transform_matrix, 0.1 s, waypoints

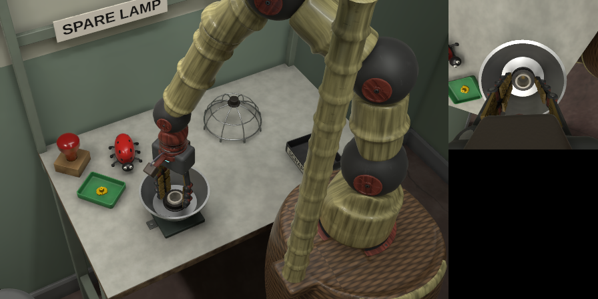R 346 302 86, -1 0 -100, -85 -53 0, 55. Camera -504 625 1241, 60 -32 -74, -43 -90 4
matrix: 0.527 -0.850 -0.007 0.346 -0.850 -0.527 0.003 0.302 -0.006 0.005 -1.000 0.086; gripper: 0.055

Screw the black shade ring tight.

matrix: 0.196 -0.981 -0.007 0.346 -0.981 -0.196 -0.005 0.299 0.003 0.008 -1.000 0.086; gripper: 0.051
